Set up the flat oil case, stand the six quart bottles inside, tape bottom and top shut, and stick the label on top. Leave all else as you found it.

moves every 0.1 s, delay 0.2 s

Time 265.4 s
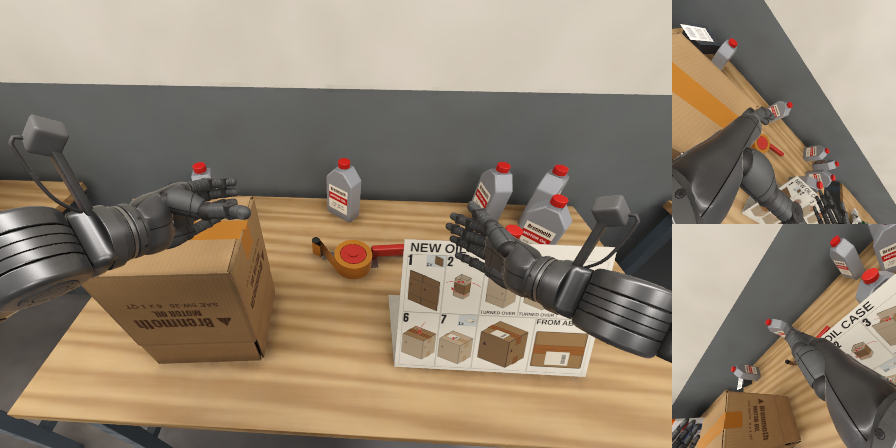C543 R542583332408516534538539584027t556604574i527641601m504650606r482645597l460623585e638565247 L472563333593516533537461416096t515536606i521370607m504369608r487369605l469376585e373574261 E500543

B492564505
B493561505
B493556505
B494552505
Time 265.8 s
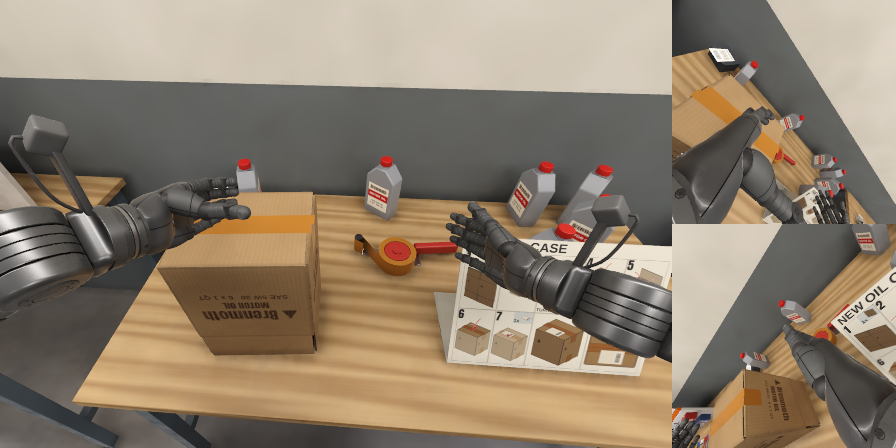C543 R542583332408516535538539584027t556604574i527641601m504650606r482645597l460623585e638565247 L472563333593516533537460416096t515536606i521370607m504369608r487369605l469376585e373574261 E500543

B494547505
B496540504
B496533503
B497527502
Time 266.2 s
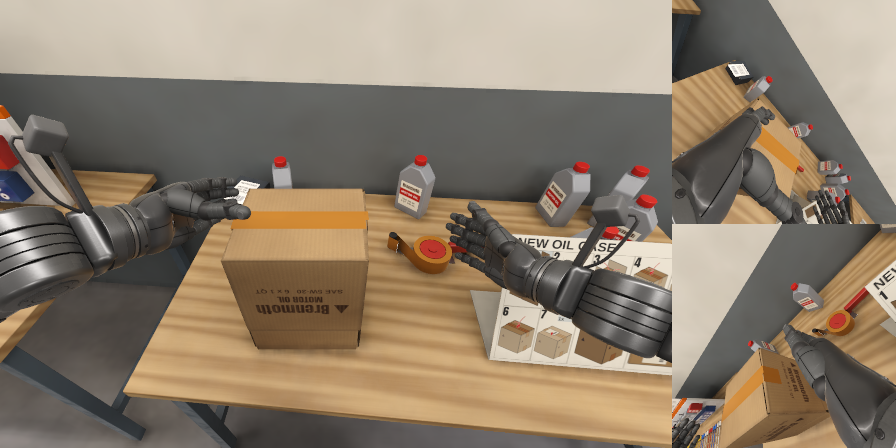C543 R542583332408516535538539584027t556604574i527641601m504650606r482645597l460623585e638565247 L472563333593516533537460416096t515536606i521370607m504369608r487369605l469376585e374574261 E500543

B498520502
B499512501
hold
hold
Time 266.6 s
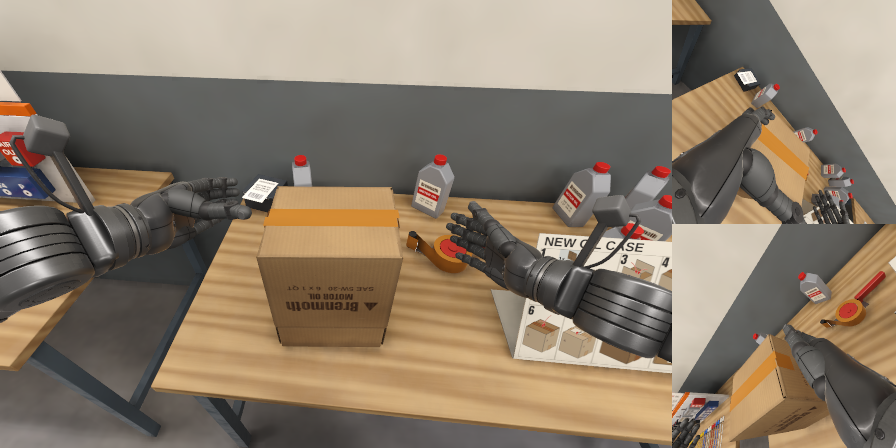C543 R542583332408516535538539584027t556604574i527641601m504650606r482645597l460623585e639565247 L472563333593516533537461416096t515536606i521370607m504369608r487369605l469376585e374575262 E500543

L503500500
R500504500 L500506500
R496508500 L496514500
R493516500 L494528499
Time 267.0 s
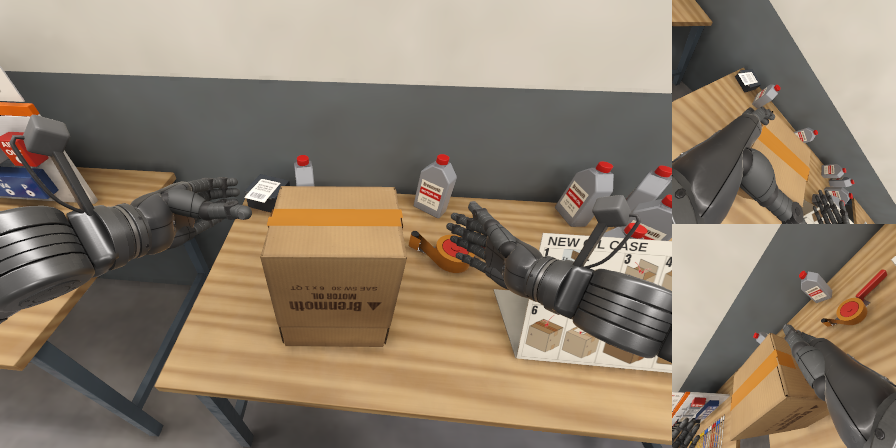C543 R542583332408516535538539584027t556604574i527641600m504650606r482645597l460623585e637565246 L472563333593516533537461416096t515536606i521370607m504369608r487369605l469376585e373575261 E500543

R492522500m500499500 L494539499
R492527499500499500500m500503496 L495548499500499500500
R493527500e493526499 L495551499
R494522500e493525498 L495551499
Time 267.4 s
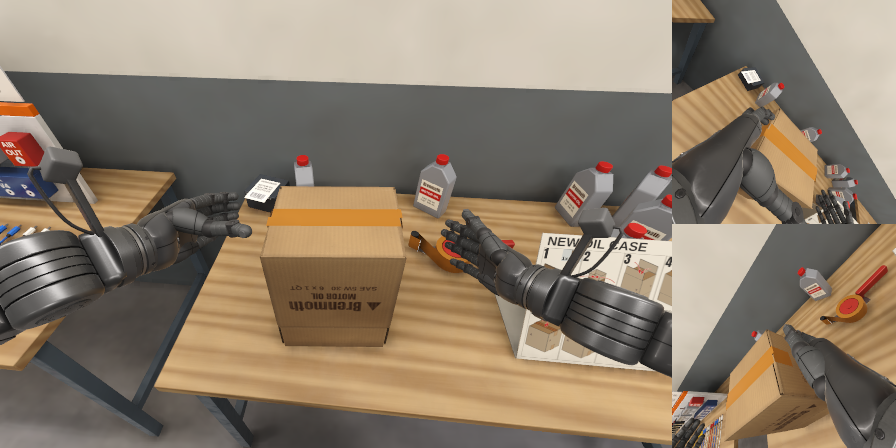C543 R540589332407516534538539584026t556604574i527641600m504649607r482645597l460623585e637569247 L471572333593516533537461416096t515536606i521370607m504369608r487369605l469376585e372577256 E500543

R496515500e494519497 L495547498
R498507500 L495536499
L497524499
L498512500
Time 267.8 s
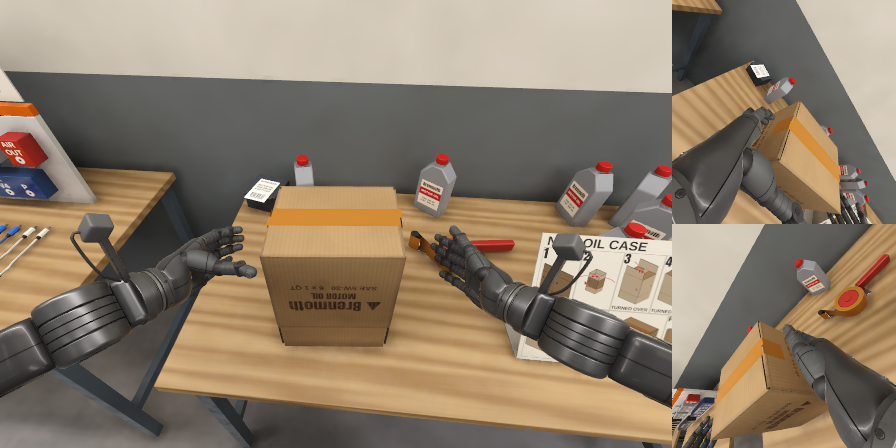C543 R538597332407516534537539584027t556604574i527641600m504650607r482645597l460623585e634578247 L469591332593516534537461416096t515536606i521370607m504369608r487369605l469376585e372582248 E500543

L499504500500499501500
L500500501
hold
hold
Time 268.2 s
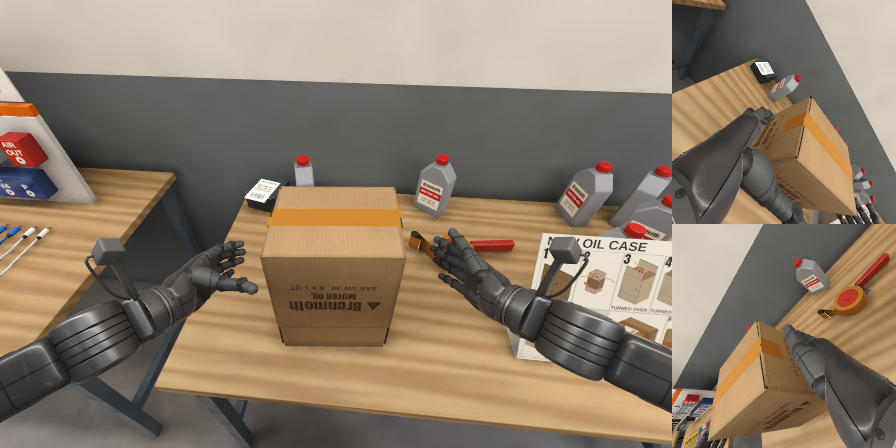C543 R538598332407516534537539584027t556604574i527641600m504650606r482645597l460623585e634579247 L468598332593516534538461416096t515536606i521370607m504369608r487369605l469376585e373585245 E500543

hold
hold
R499499501 L498499500
hold
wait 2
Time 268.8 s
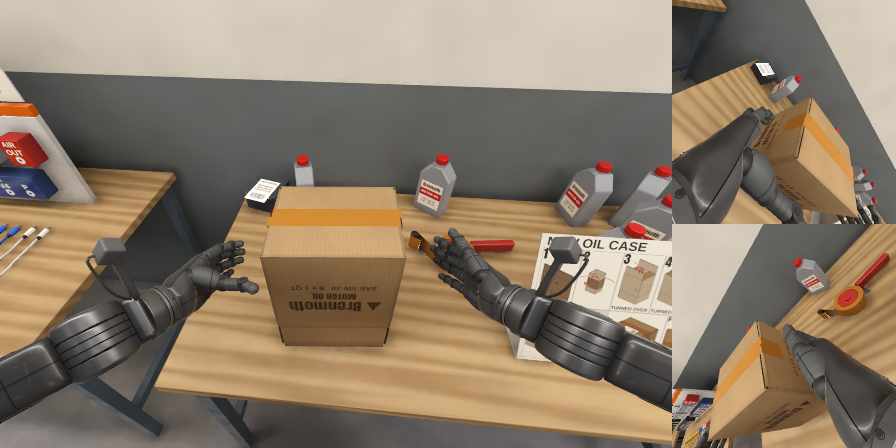C543 R538598332407516534537539584027t556604574i527641600m504650606r482645597l460623585e634579247 L468598332592516535538461416096t515536606i521370607m504369608r487369605l469376585e373585245 E500543

hold
Lt516489507i501498499m500499500
Lt548460510i503495497m500496501r499497499l499499499
Lt564427497i504492495m500485498r498495499l497500500
Lt548403474i504491493m501480494r496490495l493500499
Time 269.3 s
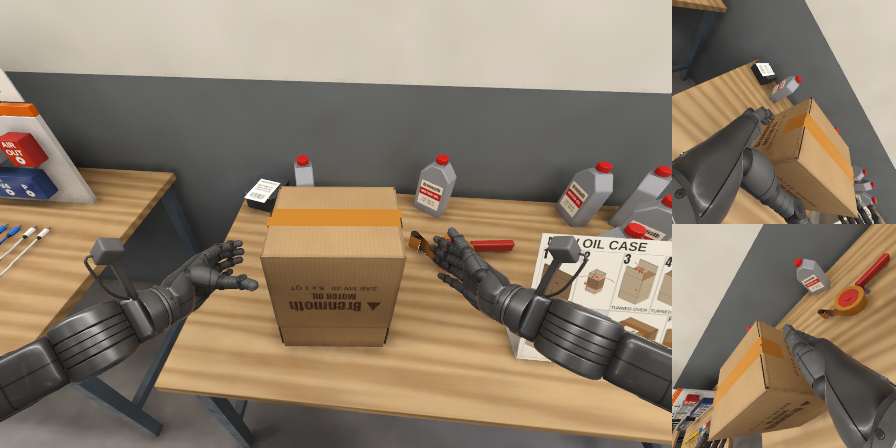C543 R538598332407516534537539584027t556604574i527641600m504650606r482645597l460623585e634579247 L468598332592516535538461416096t525531610i521369606m504369608r487369605l469376584e373585245 E500543

Lt502402460i503494495m501485494r496491496l492500499
Lt475431469i502496496l494501501
Lt474467486i501497497m500499499r499498498
Lt486491498r500498498
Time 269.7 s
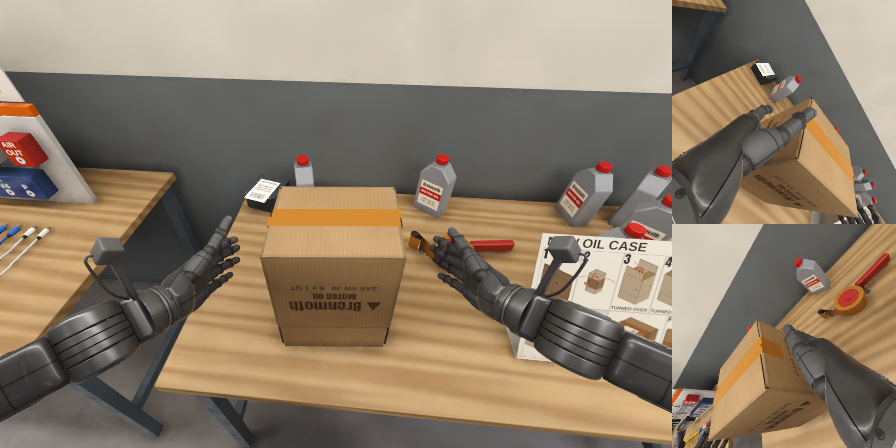C543 R538598332407516534537539584027t556604574i527641600m504650606r482645597l460623585e634579247 L468598332592516535538461416049t581417582i526359599m504347602r483357600l462376584e373585245 E500543

R499500502 L501500503t491496500
R494502511 L505503512r500499499
R488506521 L510507524500501499500e511515521
R482514531502501500500 L516514534502501499500e519525527
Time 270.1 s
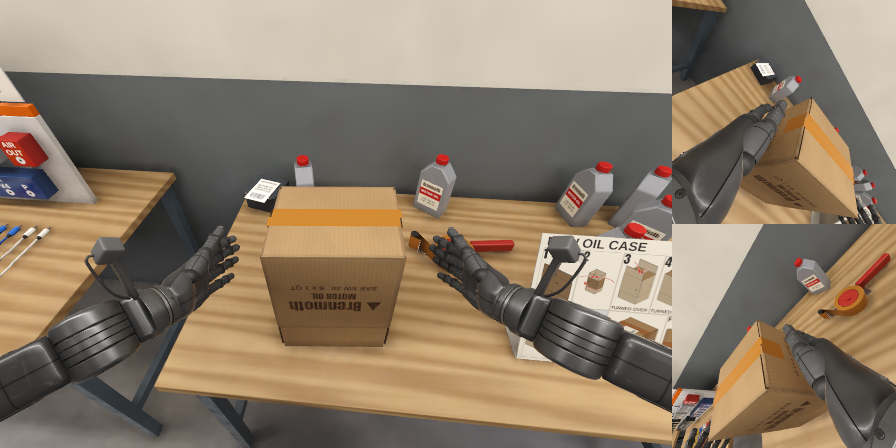C543 R537598333407516534537539584027t556604574i527641600m504650606r482645597l460623585e634579247 L468598332592516535538461416030t558397575i527357597m504347602r483355597l460377585e373585246 E500543

R479523534504501500500i500502497 L520523536504501500500
R478537523509501500500 L521537524509501500500
R480546508513501500500 L520547509513500500500
R480542497512501500500 L520542497511500500500
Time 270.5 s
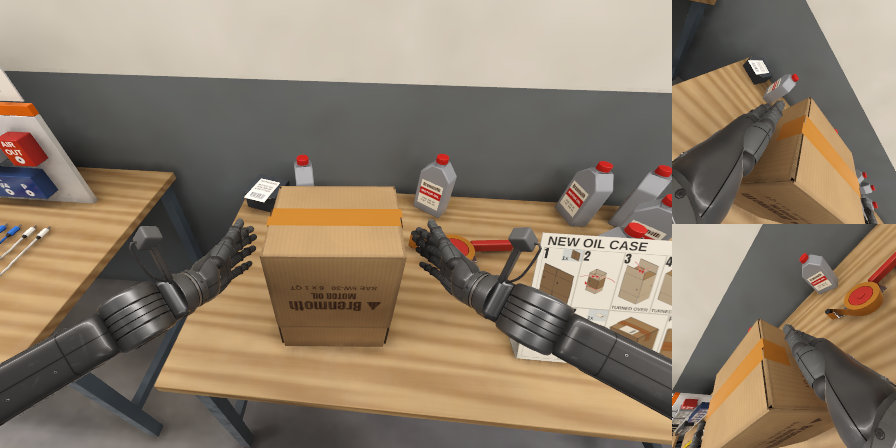C543 R531604343407515535538536585027t556604574i526641600m504650606r482645597l460623585e627590255 L474604344593515534537464414029t555396574i527357597m504347602r483355597l460377585e380593254 E500543

R479527495508501500500 L521527494508499500500
R480512497 L520511497
R482504500 L518504499
R487495501500500500500m500503496e494502507 L512495501
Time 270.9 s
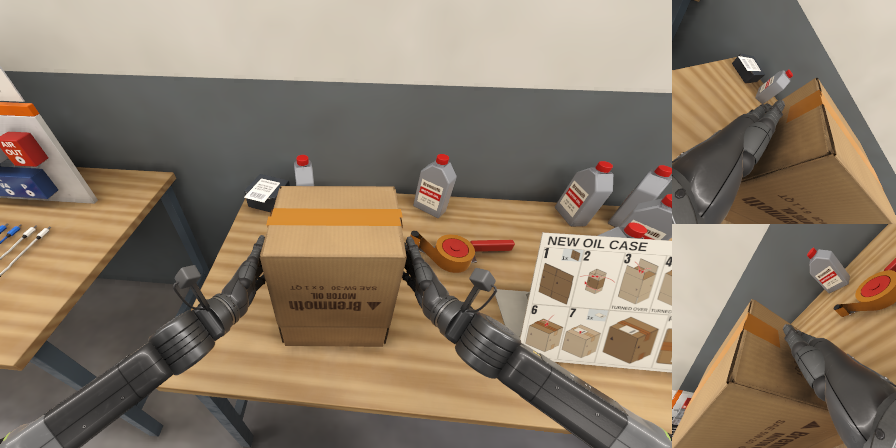C543 R523618344408510537538524589027t556604574i526641601m504650606r482645597l460623585e614609250 L482618345593510535536476410029t555396574i527357597m504347602r483355597l460377585e392610249 E500543

R490487500499499500500m500502497 L509487500l501502502
R493477500496498501500i501501498 L507477501496502499500m500501502
R495471501491498501500m500497503 L506471501491502499500i500502503r500503503l501501501e484478529
R495468503486498501500m500499500r500499501 L505467503485502499500t501500500m500502503l500501500
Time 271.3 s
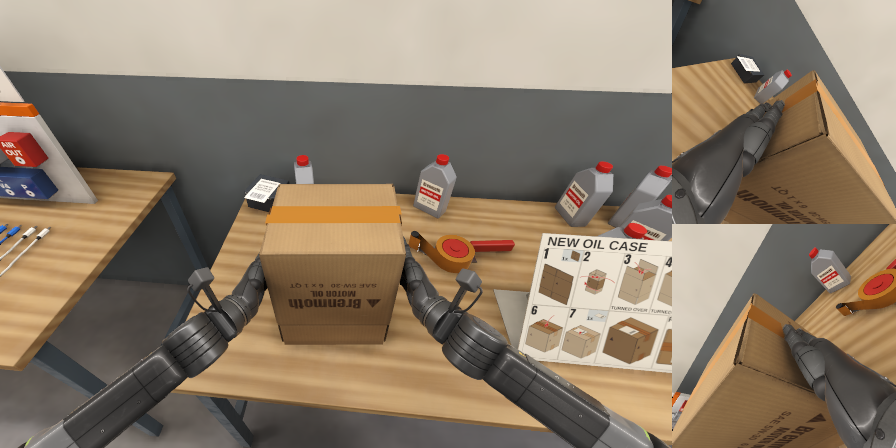C543 R519616345408511539540524588031t556604574i526644596m504655601r482646596l460623585e610611251 L485616345592511537539476411031t555396574i527355595m504345599r482353595l460377585e397614249 E500543

R495469504481497501500i501497502m500496503r500498502 L504469504482502499500i500503504m500503504r500503504l500501500
R495473504479497502500i501499499m501499500 L504473505480503499500
R496477505479496501500i502499499m501496503e508466536 L505478505479503499500t502501501r500504505
R495482505479496501500i502500498m500499498e504470532 L505481505478503498500i501503503l501502503
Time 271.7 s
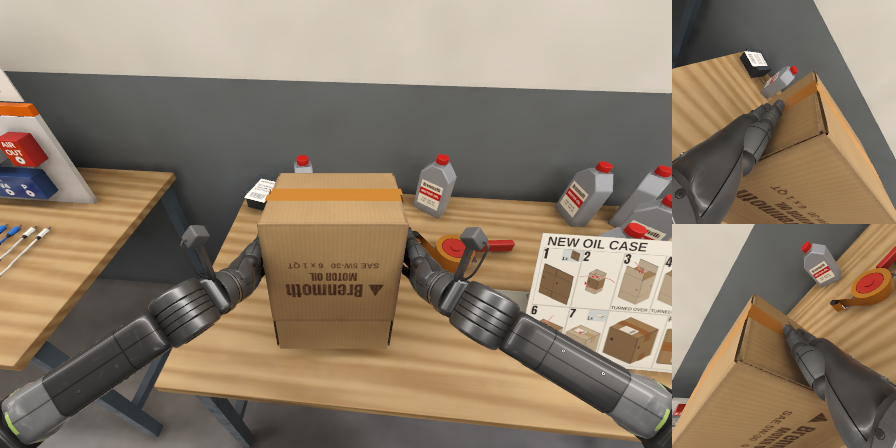C543 R519605347409518537541541581030t556604574i526644597m504654601r482645597l460623585e615602262 L485606347592518536540459418031t556396574i526355595m504344599r482353595l460377584e392605260 E500543

R496485506479497501500i502500498m500497501e500473530 L505485505479503498500m501503503
R495490506479497502500i501499499m500499498r500498503e496479525 L505490506479503498500t501501500i501503504m501503503r501504504l500501502
R496495507479497502500i501499498m500496502e494483523 L504495507479503499500t498499500i501503504m500503504r501504504
R496499507479497502500t499500500m500498501r500496505l500499501 L504498508479503499500m500505505r501504505l500500501
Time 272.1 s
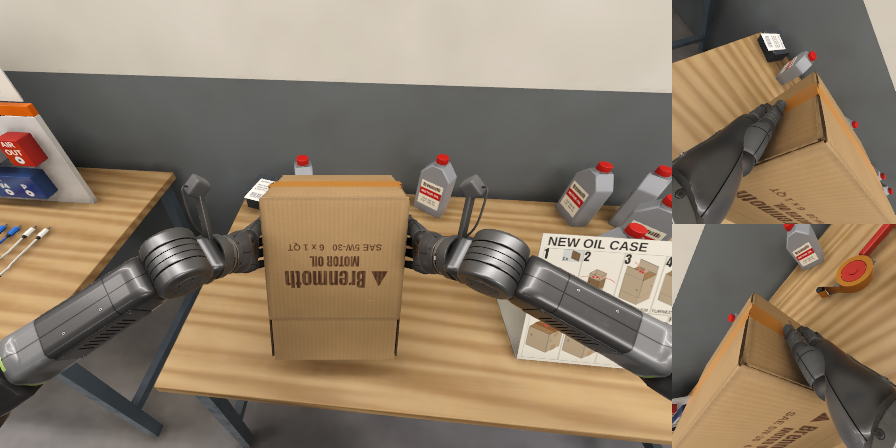C543 R519600349409527531541562567032t556604574i527645593m505655598r482647595l460623585e616591274 L485600349592526529539438432032t557397575i527356596m505345600r482354596l460377585e391596272 E500543

R496502507479498502500t499500500i500498501m500498503r500495506 L504502508479503498500i500504504m500505505
R496505508479498502500t501500500i500498503 L504506508479502498500m500505505r500504505l500500499
R496510508479499502500t503499501m500498504r500494506 L505510508479502498500t501500500i500503503r500504504l500499498
R495514509479499502500t502499501i500498504m500497505r500494507 L505513508479502498500r500504504l500500499e515494519
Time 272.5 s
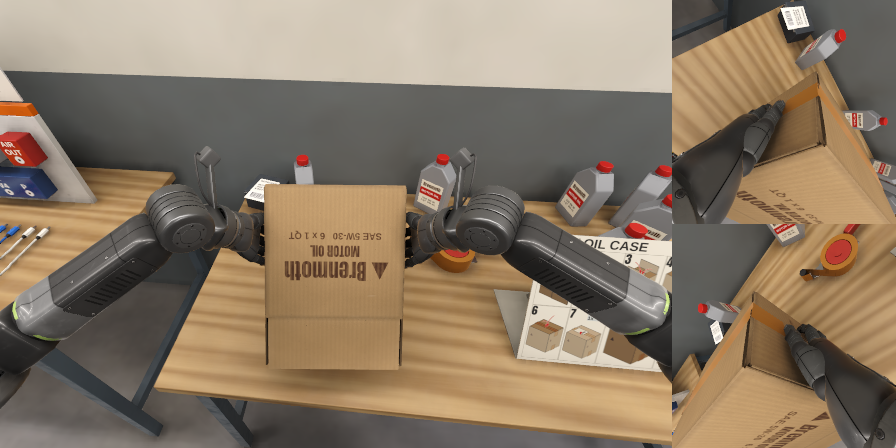C543 R519601352408534522540578547031t554604574i528645592m504656597r482647595l460623585e613586282 L485601353592533520539422452030t556396575i527356597m505346601r483355597l460377585e394591281 E500543

R495517509479499503500t500500501m500497505 L505516509479501498500t499500500
R495520509479498503500i499498504m500497505r500494507l500499501 L505520509479501497500
R495523509479499503500m500496505r500493507 L505523509479501497500
R495526509479499503500t501499501i499497504m500495506l500499501 L505526509479501497500
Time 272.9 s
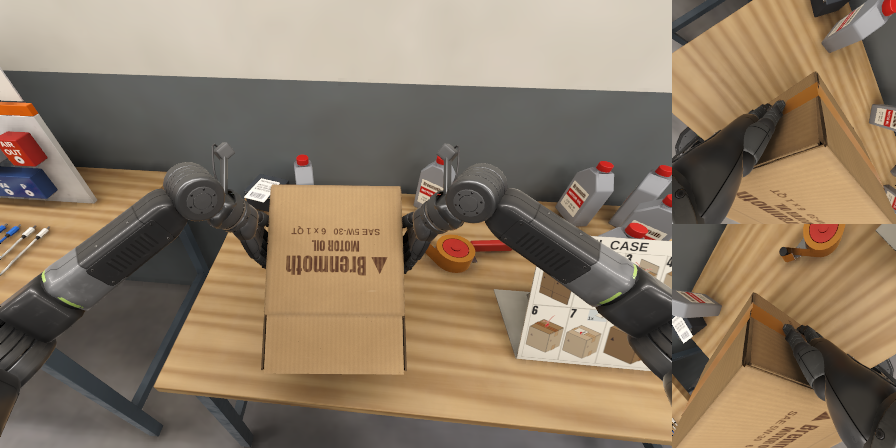C543 R519607356408538512540588524031t556604574i528645593m504656598r482647595l460623585e608584288 L485607356592539510540412475030t556396575i527357597m505346601r483355597l461378587e399588288 E500543

R495528509479500503500t500500501m500497504r501493508 L506529509479501497500m499505505l499499497
R495533509479500503500i499497504m500497504 L506533509479500497500r500504504
R494535509479500503500t501500500i499497505m500496505r501493508 L506535509480500497500m499505506l499498497
R494536508481500503500t498501500m501495506 L506536508481500497500l500498496
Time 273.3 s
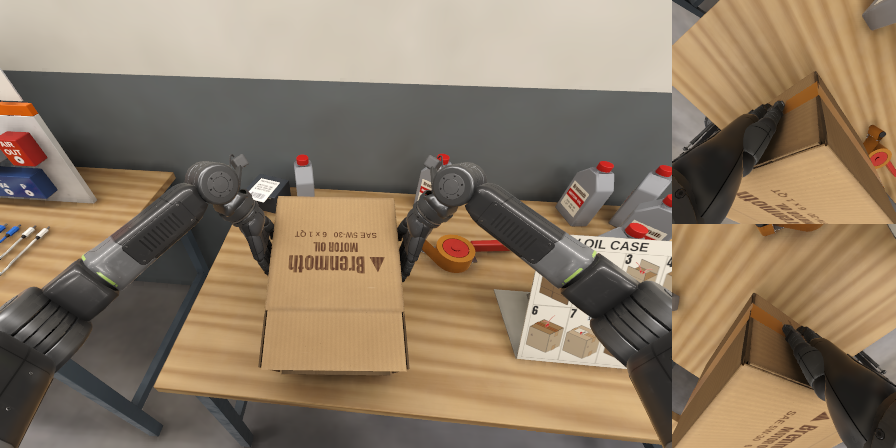C543 R520618359408540501540592499031t556604575i527645594m504655599r482646596l460622585e600585294 L485619360592540499540408500030t555396575i527357597m504346601r482355597l460378587e407588294 E500543

R494535506484500504500t501500500i499496505 L506535506484500497500i500503503m500505506l500498495
R494531503490501503500i499495505m501495506l500501500 L506531503490499497500l499497494
R494525500495501503500t500500499m500494506 L506525500l499498496
R494517498t500500499i499496505r501493507 L506517498499499497500l500501501
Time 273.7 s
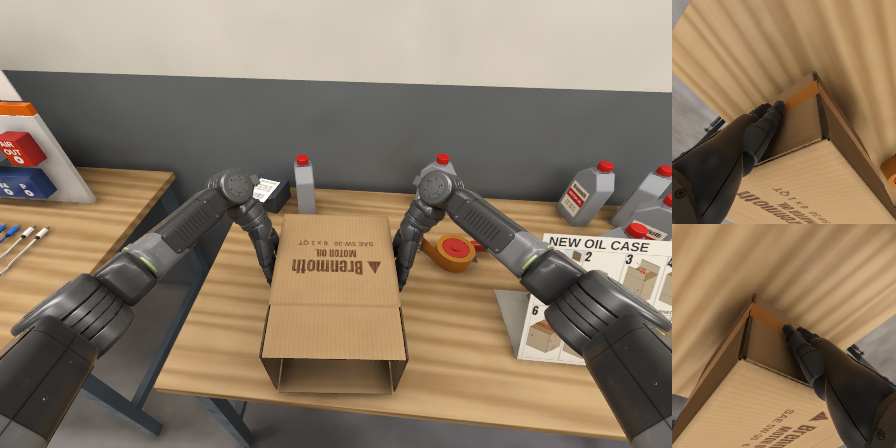C543 R520633362408539491540589478031t556604575i527644596m504655600r482645597l460622586e588587299 L485633363591539489540411521031t555396575i527356596m504346601r482355597l460377585e419589300 E500543

R494510498t499500500m500495506l500500499 L506511498
R494504499m500495506l500501498 Lm500506506r500504505l501502503
Ri499497503m501495506l500500499 Lm500506507l500501502
Rr501495505 L507498499t499499500i499504504m500507507
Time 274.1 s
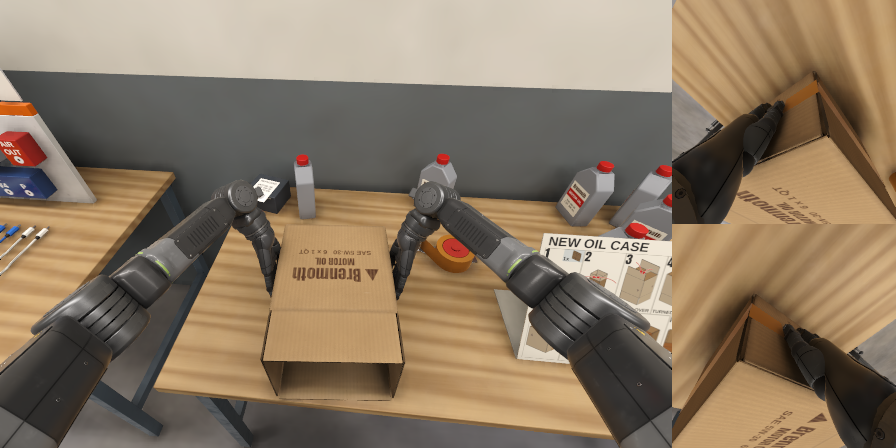C543 R520640363409539490541588476030t556604574i527643597m504653602r482644599l460623585e584589300 L485640363591539488541412523031t555396575i527356596m504346601r482355597l460377584e423590300 E500543

Rl500499501
Ri499497503r501496504 Lt500500499i499504505
R497499499 L504497498t501500500i499505505m500507507
R503499499i500498503m501496504 L499497498i500504505r500505505
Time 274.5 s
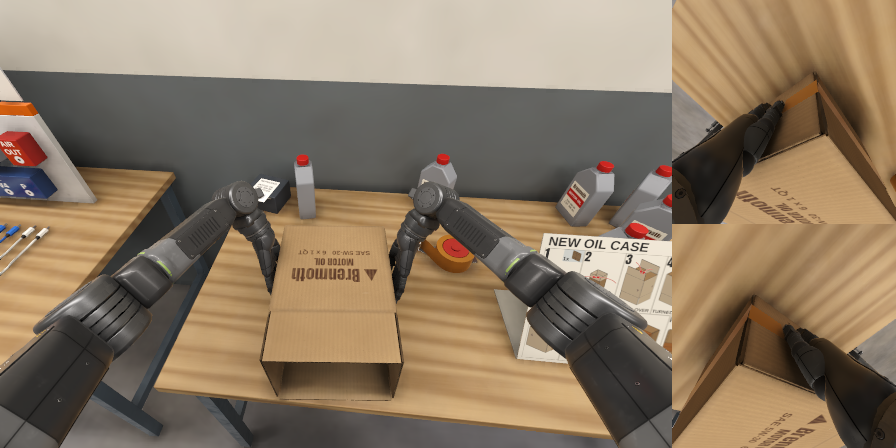C543 R520640363409540490541588476029t555604574i526643598m504653603r482643599l460623585e583589301 L485640363591539488541412523030t555396574i527356596m504346601r482355597l460377585e424590301 E500543

R508499497503501505500i500498502m502496504e513501494 L493498498502498496500m500507507
R513499496506501504500r502497503e521503489 L489498496505499496500i500503504m500507507l500499500
R513499493511501503500i500500499m501498502 L488498493510499497500i500501501
R509499490516501502500i500502497m500501499r500503497 L491499490516499498500i500498497r500498498
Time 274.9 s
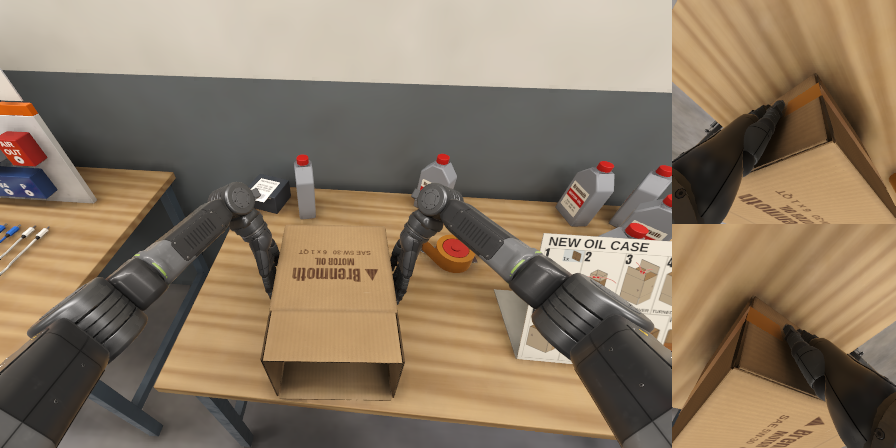C543 R522640362408538490539589477027t555604574i526641600m505650605r482641602l460623585e585589300 L483640363592538489540411522026t556396574i527359600m504350605r482358601l460378585e422591300 E500543

R504498488520501501500i501503497m499503496r499505495 L496498488520499499500i500497496m500496496r500496496e467511474
R501498487521500500500m499504496 L498498487522499500500i500497497m500494494
R501498487521500500500 L499498487522500500500m500494494r500498498
R501499488521500500500 L498499488521500499500m500496496
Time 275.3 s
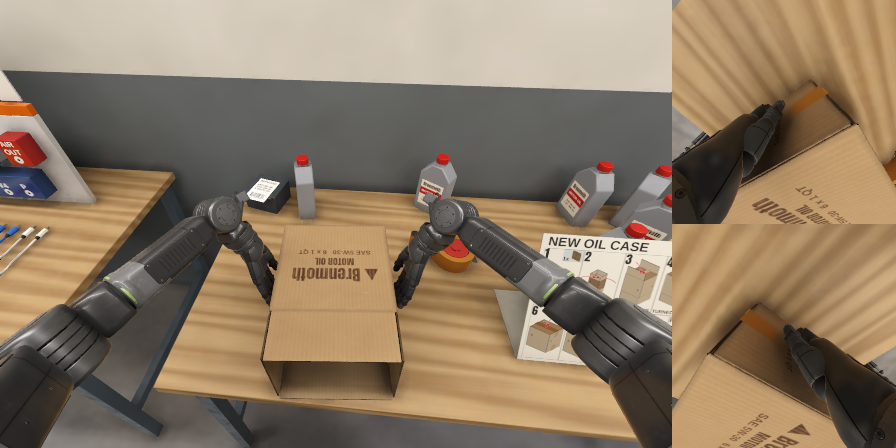C543 R524640359407538499538592496029t555604574i527643597m505651604r483644599l460623585e596592292 L481640360593538497538407503026t556396574i527358598m504352607r482356599l460377585e411595292 E500543

R501499488522500501500 L499499488521500499500m500498498
R501499488522500500500 L499499488521500499500
R501499487521500500500 L499499487521500500500
R501499487521500500500 L499500488521500500500
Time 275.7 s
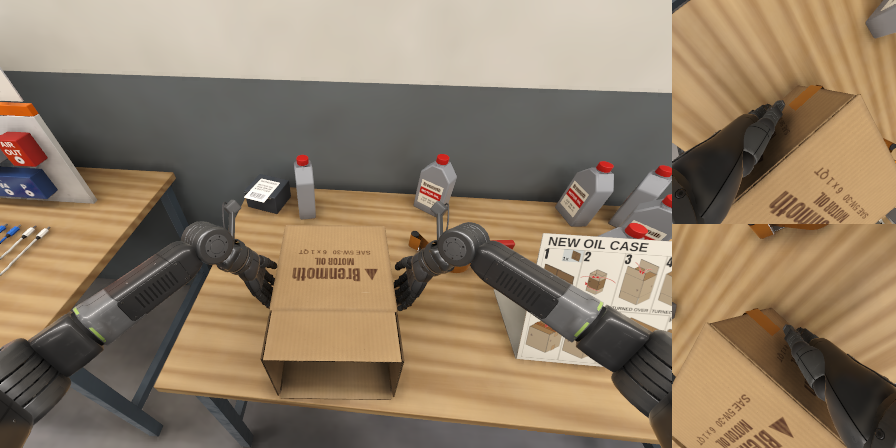C543 R525640356407537510538590523030t555604574i527644597m504654602r482644598l460623585e605595283 L480640356593537508537410477030t556396574i527357597m504347602r482355598l460377585e402599282 E500543

R500501488521500501500 L499501488522499500500
R499503489521500501500 L500503489522499499500
R499505490522500500500 L500505489521500499500
R499505490522501500500 L502506490521500499500
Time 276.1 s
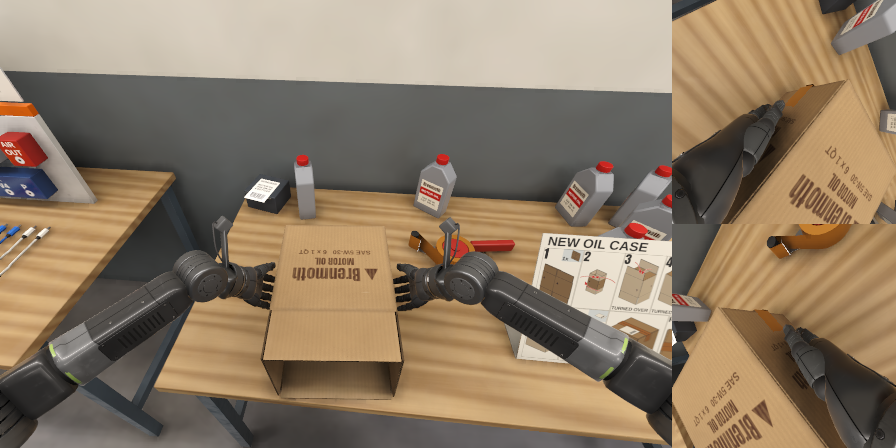C543 R525640352407533519538580547030t555604574i527644597m504654602r482644598l460623585e611598273 L480640353593533518537420453030t556396574i527357597m504347602r482355598l460377585e396602272 E500543

R499506490521501500500 L502506490521500500500
R498507490521500501500 L502507490521500500500
R498507491521500500500 L501507491521499499500
R498507491521500500500 L501508491521499499500
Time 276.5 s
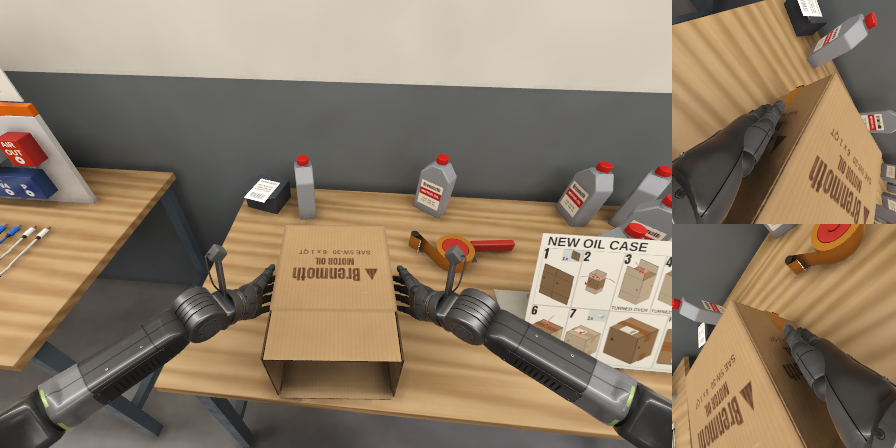C543 R524642349408526528538564567030t555604574i527644597m504654602r482644598l460623585e612604263 L481642349593526526537436432030t556396574i527357597m504347602r482355598l460377585e394607262 E500543

R498507491521501500500 L501508491522499499500
R499508491522501500500 L501507492522500500500
R497507492519501501500 L503507492519500500500
R494507494515500500500 L506506494515499500500
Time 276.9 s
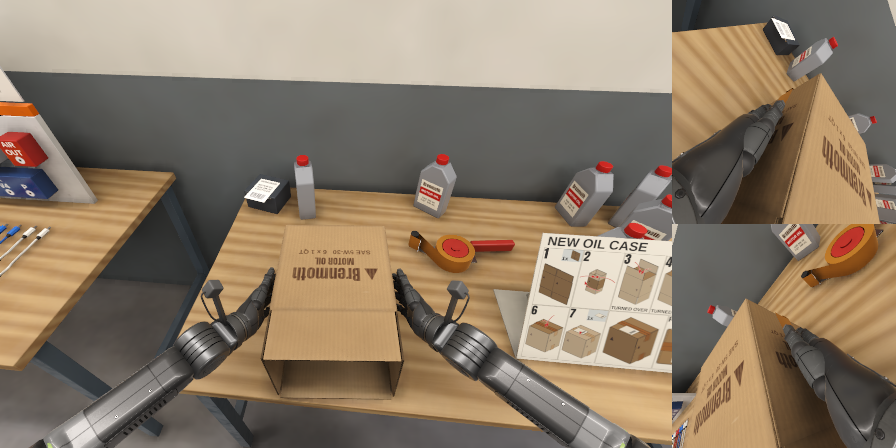C543 R524645346407518534538542582030t555604574i527644597m504654602r482644598l460623585e607614251 L481645346593517532536458417030t556396574i527357597m504347602r482355598l460377585e399615250 E500543

R490504497510500500500 L510504496510499499500
R487501499507500500500 L513501499506499499500
R488494500 L512494500
R491485500m501500500 L509485500i501500500
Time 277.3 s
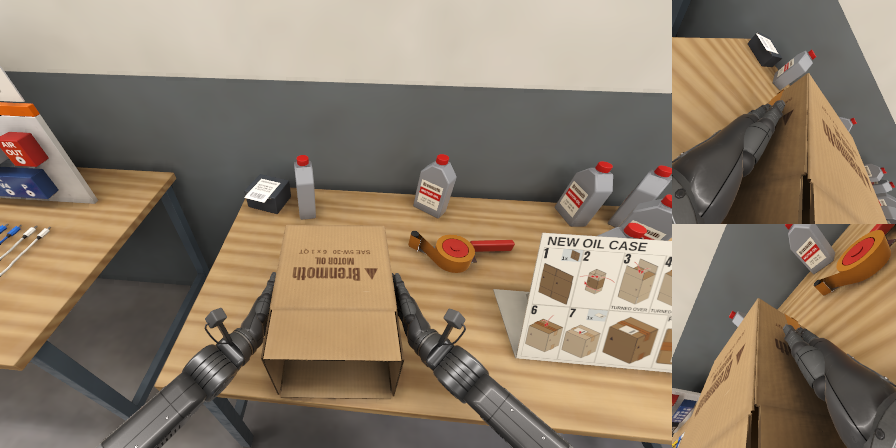C543 R521647344407511536538526589030t555604574i527644597m504654602r482645598l460623585e598622241 L484647345593510535536474411030t556396574i527357597m504347602r482355598l460377585e407622241 E500543

R493474501496500501500m501498502 L507475501496501500500i501501501
R494467502490499501500i500498502m501497504l500499501e525483523 L505467503490502500500m500502503e479486519
R495463504485498502500m501497504r501497504l500499501 L504464504485502499500m500503504e472480530
R496462506481498502500i500497503m501496504 L504464505481502499500i500503504m500504505r500502502
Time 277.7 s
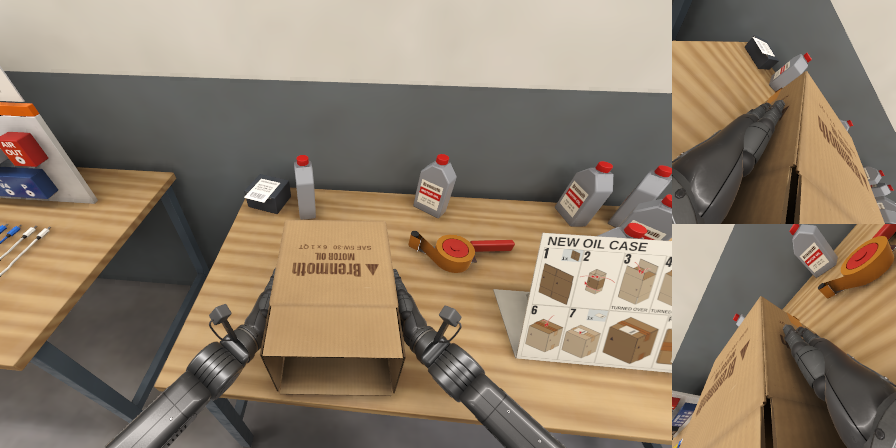C543 R519641345408512538540527588032t555604574i527645595m504656598r482647595l460623584e595623240 L486641345592512537538473412032t556396574i527354594m504344599r482354596l460377585e410624240 E500543

R496465506480498501500i500497504m501495505r501496505l500499502 L505466506479502499500i500504504
R496468506479497501500m501495505 L505469506479503499500r500503503
R495473506480497501500i500497504 L505473506479503499500t500501501i500504504m500504505r500503503
R495475506480497502500l501500501 L505475506479503499500r500503504
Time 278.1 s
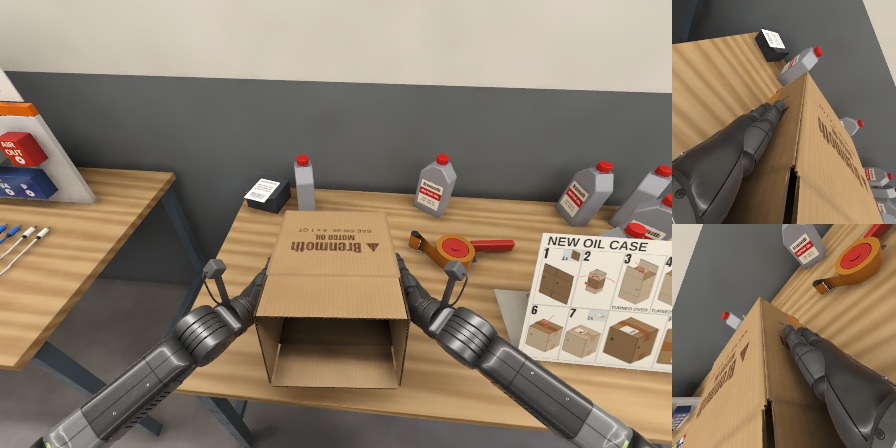C543 R519629347409520535541547578031t555604574i527645595m504655599r482647595l460623585e606614252 L485629347592520534539452421031t556396574i527355595m504345600r482354596l460377585e401616251 E500543

R495477507479497502500m501496505r501496504l501500500 L505477506479503499500
R495480507479497502500l501501499 L505481506479503499500t499500501i500504505m500505506r500503504
R495484507480497502500m501495506r501495505e497479533 L505485507479503499500m500506506r500504504
R495486507480498502500m501494506r501495506 L506486507479503498500i500504505
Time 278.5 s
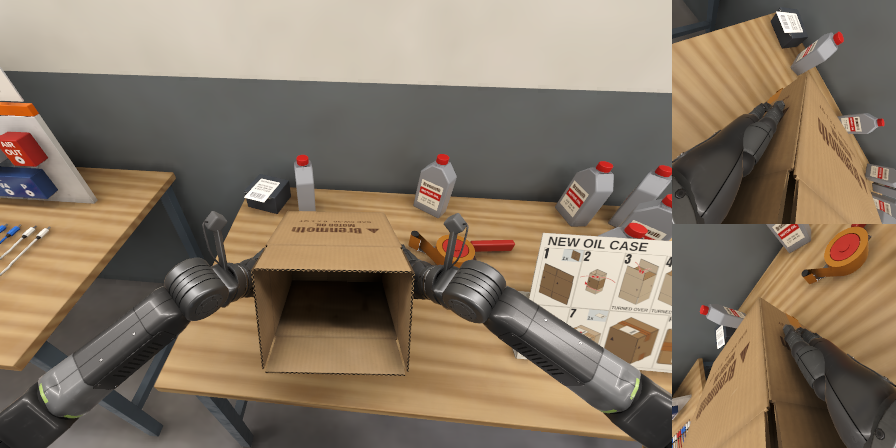C543 R520621350408528529540567562031t555604574i527644596m504655600r482646596l460623585e610605266 L485621350592528527539433437031t555396574i527355595m505345600r482354596l460377585e398609264 E500543

R495488508479498502500m501494507l500499501 L506489507479503498500t500500501i500504505
R494491508479498502500i500497503l499499500 L506492507479502498500t501500500i500504505e511485530
R494494508479497503500r501494506l499499500 L505495508479502498500r500503504
R494497508479497503500m500494507 L506497508479502497500t501500499m500505506
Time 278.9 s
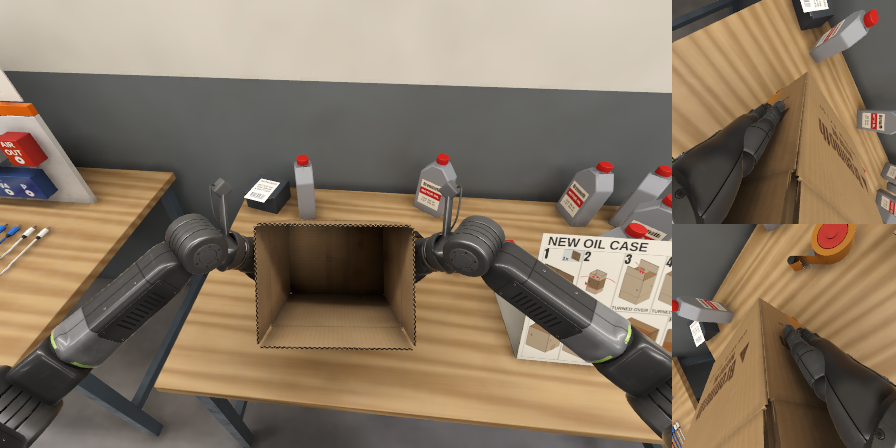C543 R520617353409535521541581542031t555604574i527644597m505654600r483646596l461623585e608598277 L485617353592535519539419457031t555396575i527356596m505346601r482355597l460377585e400603276 E500543

R494499508479498503500 L506499508479502497500t502501500i500504504
R494502508480499503500m500494507r500495506 L506502508479502497500t501500500
R494504508480499503500r500494507 L506505508479502497500t499500500r500503503
R494507509479499503500i499497503m500494506 L506507508479502497500i500505505m499506507
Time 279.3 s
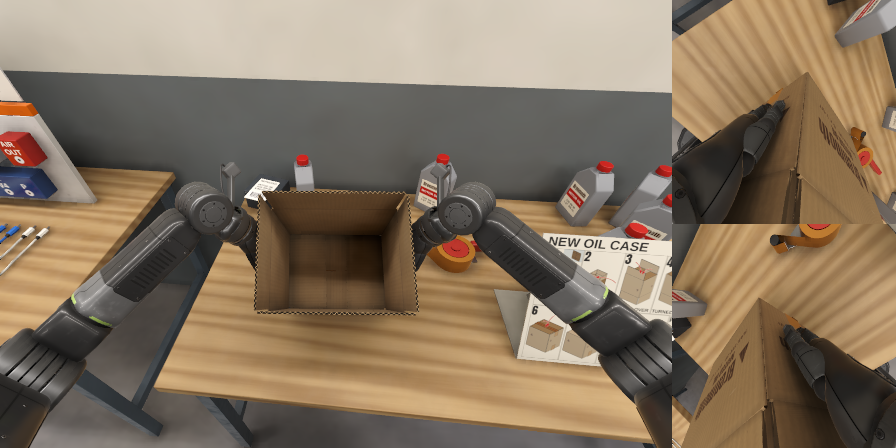C543 R520617357409539510540589519030t555604574i527643597m505654601r483645597l460623585e603594286 L485617357592539509540411480031t556397575i527356596m505346601r482355597l460377585e405598285 E500543

R494509509479499503500m500493507 L507510508479502497500t500500499
R494512509480499504500 L506512508479501497500t498499500
R494515508481499504500 L507515507480500497500i500505506m499505506r500503504
R494517506483500504500i500497503 L507517506483500497500m499505505
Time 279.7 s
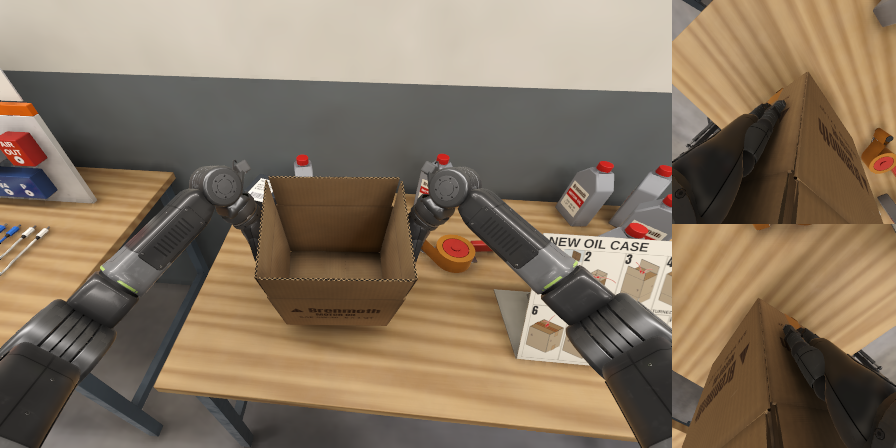C543 R520621360409541499541591495030t555604574i526643597m504654602r482645597l460623585e594591294 L485622361592540497540408504031t557397574i527356596m505346601r483355597l460377585e413594294 E500543

R494518503488500503500 L507519503488500497500t501500500
R493519501494500503500 L506519500t501500500
R493517499i500497504 L506517498498500496500m499507507r499505504
R493512497 L506512497499500496500t501501500i499506507
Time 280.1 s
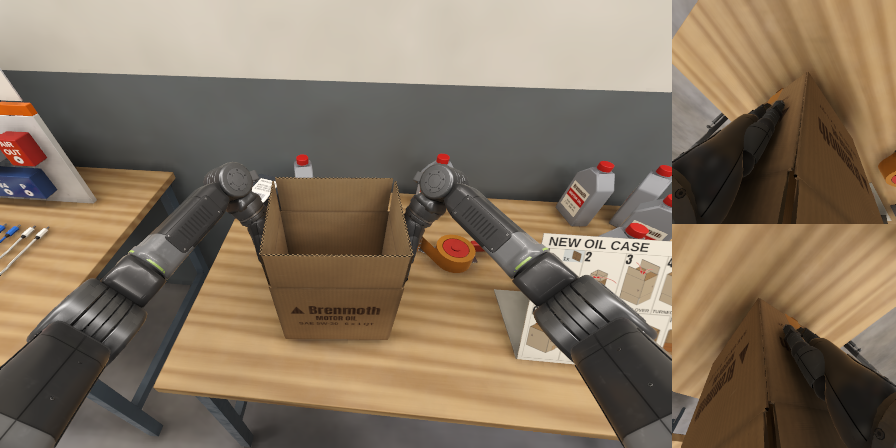C543 R520629362408539491540589477029t555604574i527643597m504654602r482645598l460623585e585589299 L485629363591539490541411522030t556396574i527356596m505346601r483355597l460377585e422591299 E500543

R494506498500501504500i500498503 L506506497m499507507r499504503
Rr501495505 L507501498t499500500r500504504
Ri500498502 Lt499500500i500506506m500507507r500502503
Ri500499501 Lm500507507
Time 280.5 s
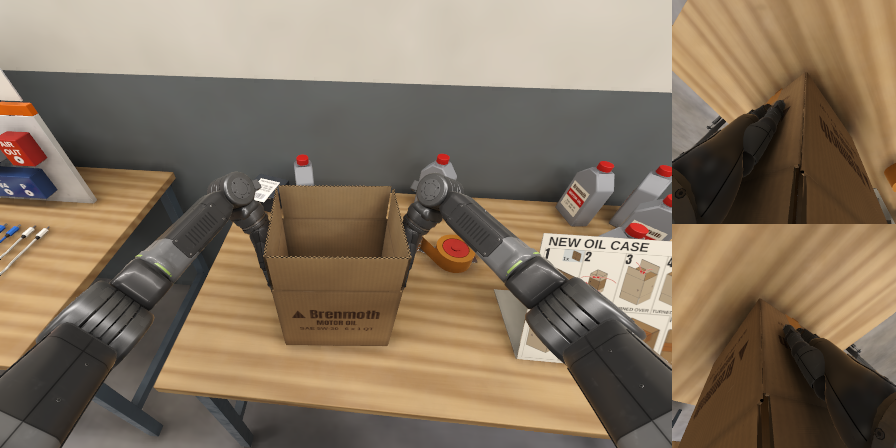C543 R520634363409539490540588476030t555604574i527643597m504654602r482645598l460623585e583591299 L485634363591539489540412523030t556397574i527356597m504347602r482356598l460377585e424592300 E500543

Rm501493507 Lm500508508
Ri500498502
R494497498 L506496498
R498497498 L503496498r500502502
R503496498i499498503m501493508 L498496498i499505505
R510493498 L490493498
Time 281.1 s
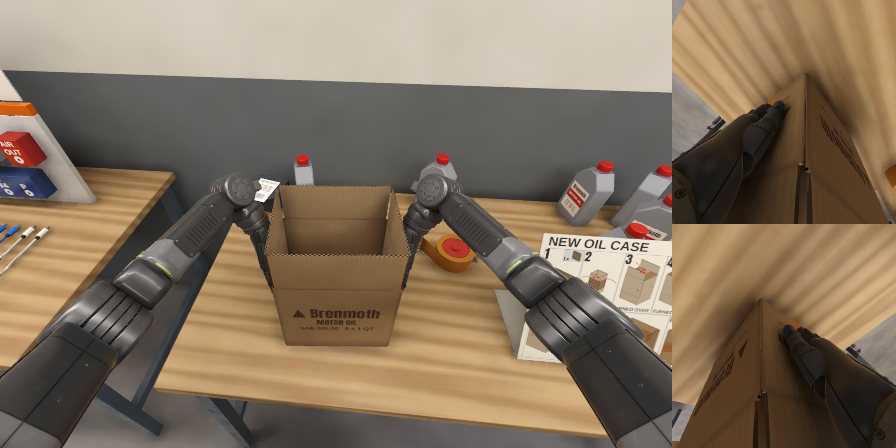C543 R520635363409539490540588476030t555604574i527644597m504654601r482645597l460623585e583591299 L485635363591539489541412523030t555396574i527357597m504347602r482356598l460377585e424592300 E500543

R517487498502501503500r500496505 L483487497502499497500m500507507r499500500
R519473496504501502500i500501498r500497503e524493493 L480472496504499498500r500498498
R518458495507501501500i501502497m500502498r499503497 L481458494507500499500i500497497m500497498
R515445493509500501500m499505494r499505495 L485445494509500499500i501495495m500493494
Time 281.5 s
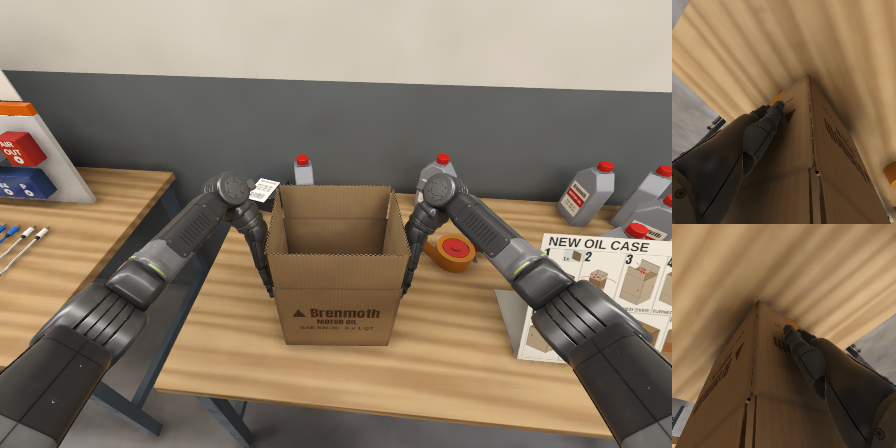C543 R523633362408537490538589477026t555604574i526642599m505648608r483641602l460623585e586591298 L482633363592537489538411523024t555396574i526361602m504354609r482358600l460377585e421593298 E500543

R513439493510500500500m499505494 L488440493510500500500m500493493r500499499e475484497
R512436493510500500500m499504496 L489437494510500500500
R510436494510500500500m500502498r500501498 L489436494510501500500
R510438494510499501500r500502498 L489438494510501499500m500499499
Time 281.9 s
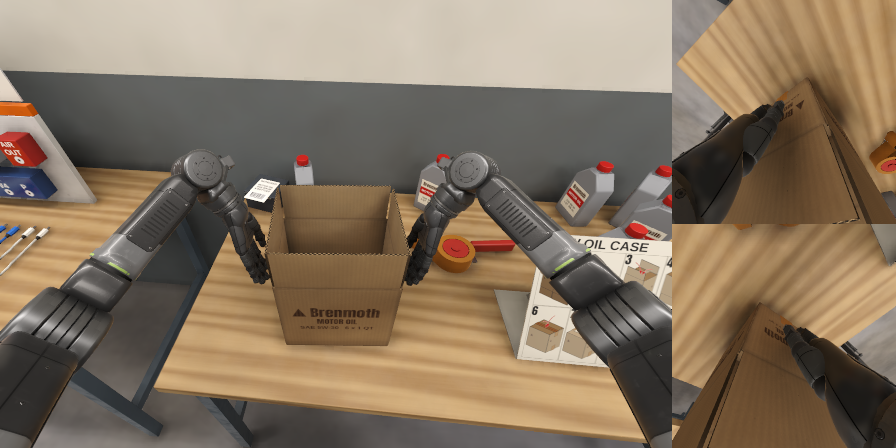C543 R529615361407537495538592486029t555604574i527644597m504651604r482645598l460623585e596587295 L476615361593537494538408513029t555396574i527357597m504349604r482356598l460377585e411589296 E500543

R510441494510499501500r500501499 L490440494509500499500
R508453495508500500500r500499501 L492453494507500499500
R505467496505500500500r500499501 L495467495505501499500
R502484497 L497484497503501500500
